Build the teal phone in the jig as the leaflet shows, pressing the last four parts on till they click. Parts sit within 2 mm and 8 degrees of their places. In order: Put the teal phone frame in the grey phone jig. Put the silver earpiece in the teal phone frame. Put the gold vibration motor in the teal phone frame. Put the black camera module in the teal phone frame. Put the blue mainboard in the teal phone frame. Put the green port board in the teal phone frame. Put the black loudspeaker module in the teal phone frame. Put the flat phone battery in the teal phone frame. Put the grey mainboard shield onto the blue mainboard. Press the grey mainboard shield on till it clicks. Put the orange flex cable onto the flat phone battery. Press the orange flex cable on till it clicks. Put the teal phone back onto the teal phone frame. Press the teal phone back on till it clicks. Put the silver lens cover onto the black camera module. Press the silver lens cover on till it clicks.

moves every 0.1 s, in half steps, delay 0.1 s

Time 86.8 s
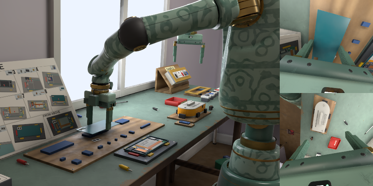C511 R561539643501600500400501503110e616462685 L471591548499600500585500448075e500503491

L599482431
L601492430
L599504431
L597512432499498498500
L590518439e531492448
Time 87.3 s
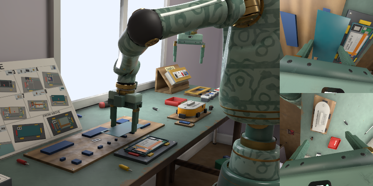C511 R561539643500600499400501503110e616462685 L495587531499600500585501448075e507498469

L577522447
L558520461
L539516473
L519510488
hold
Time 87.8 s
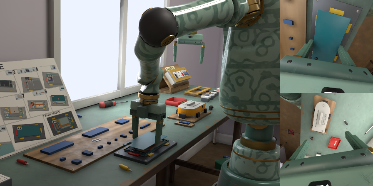C511 R561539643500600500400500503110e616462685 L513592519500600500586500448075e514497459

hold
hold
hold
L502504499
L500508500
L500506500
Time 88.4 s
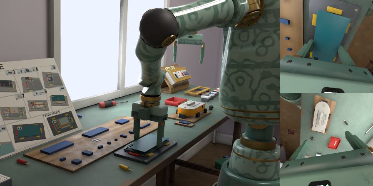C511 R561539643500600500400500503110e616462685 L514593519500600500586500448075e514498459

L500502500500500500510
L502500499500500500504
hold
L500492500
L500484500
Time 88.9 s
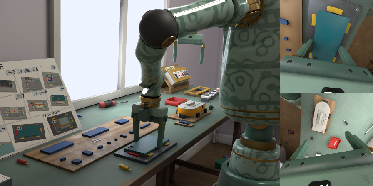C511 R561539643500600500400500503110e616462685 L514594519500600499586500448079e514498459

L500486500
hold
hold
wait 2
L502500499500500500460
L502500499500500500460
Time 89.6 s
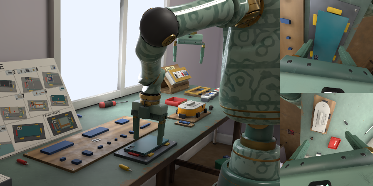C511 R561539643500600500400500503110e616462685 L514592519500600500586500448079e514497458

L500498500500500500465
L500498500
L500502500
L502510499
L500514500
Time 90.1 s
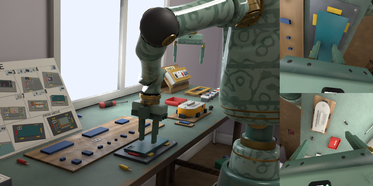C511 R561539643500600500400500503110e616462685 L514592519500600499586500448035e514497458

L500512500
L500510500
L500514500
L500516500
L500520500
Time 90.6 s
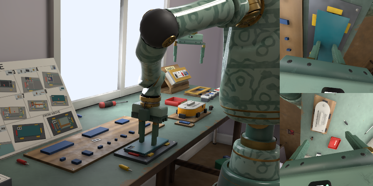C511 R561539643500600500400500503110e616462685 L514594519500600499586500448035e514498459

L500522500
hold
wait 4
L499506498
L499494498
L500482500
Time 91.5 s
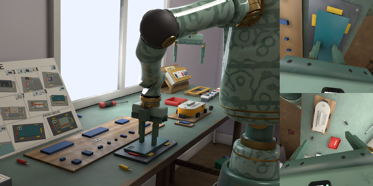C511 R561539643500600500400500503110e616462685 L514594519500600499586500448035e514498459

L496470502500500500496
L474470506500504500500
L448476515500510500500
L417482523500514500500
L395486528500516500500
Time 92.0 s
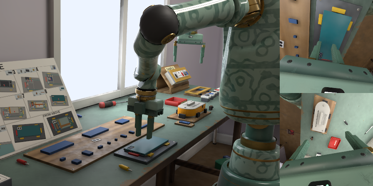C511 R561539643500600500400500503110e616462685 L510589520500600499585500447031e514496459

L385496530500518500500
L386508532500520500500e465504558
L397520527500518500500e467510561
L410526524501514502500e474516558
L433526517501510502500
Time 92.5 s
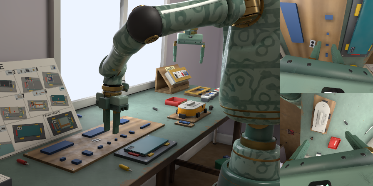C511 R561539643500600500400500503110e616462685 L480589528501600499574499433031e505497472

L455520512501508502500
L480512504
hold
hold
hold
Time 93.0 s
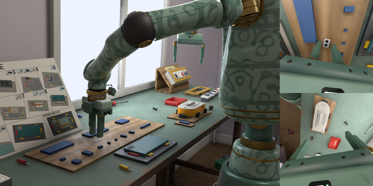C511 R561539643500600500400500503110e616462685 L470593531501600500570499429031e503500479

hold
L499510498
L499520498
L500520500
L502516499
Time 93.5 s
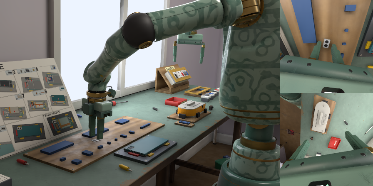C511 R561539643500600500400500503110e616462685 L469595530500600500570500429031e503501480

L502510499
hold
hold
L500502500500500500485
hold
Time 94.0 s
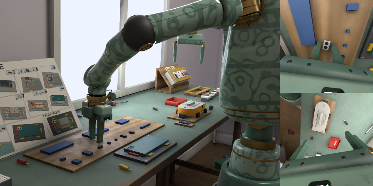C511 R561539643500600500400500503110e616462685 L470598530500600500570500429031e503502480

hold
hold
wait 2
L502482499
L504464498
L518458486500496500500
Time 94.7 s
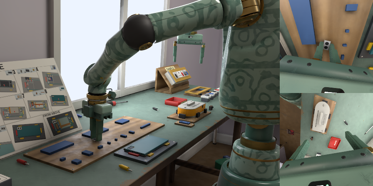C511 R561539643501600500400501503110e616462685 L470595530500600500570500429019e503501480

L538466471500492500500
L560472456500486500500
L573478446500482500500
L581488441500482500500
L581500441499482498500
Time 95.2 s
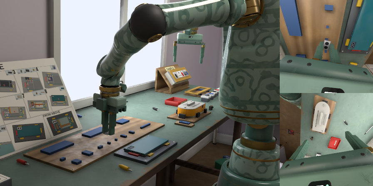C511 R561539643501600500400501503110e616462685 L483587521499600500578500437019e508495466

L573512446499482498500
L563520454499484498500
L546520466500490500500
L531518476500494500500
L515510489
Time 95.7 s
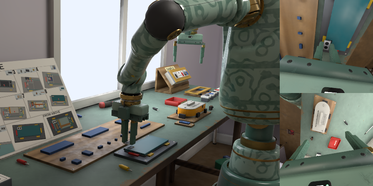C511 R561539643500600500400501503110e616462685 L498591509500600499585500447019e517493454

hold
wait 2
L502500499
hold
hold
L500498500
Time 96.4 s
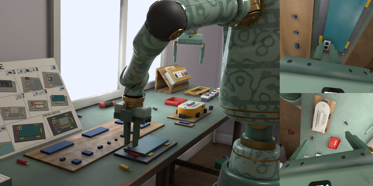C511 R561539643500600500400500503110e616462685 L500592508500600499585500448019e518493453

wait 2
L500504500500498500500
L500508500
L501508502
L500504500500500500504
hold
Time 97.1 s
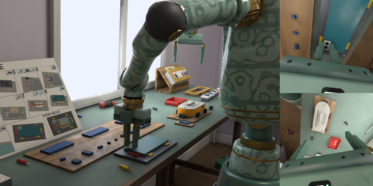C511 R561539643500600500400500503110e616462685 L500593508500600499586500449019e517494454

hold
L500492500
L500484500
L502486499
hold
